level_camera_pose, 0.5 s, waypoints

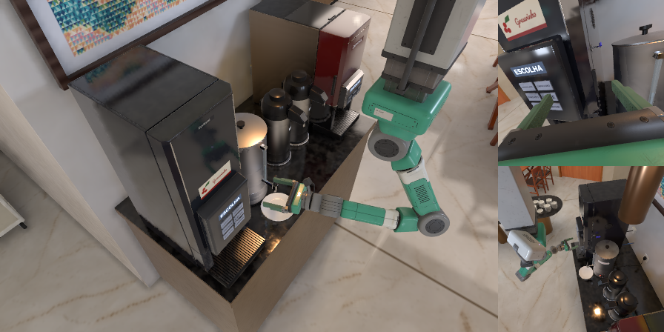R 33 1004 746, -93 8 36, 37 0 93, 110. Base. Camera 1396, -4 75 66, 100 5 0
R508751436407508536537500593110 B500500500

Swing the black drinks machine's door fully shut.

done
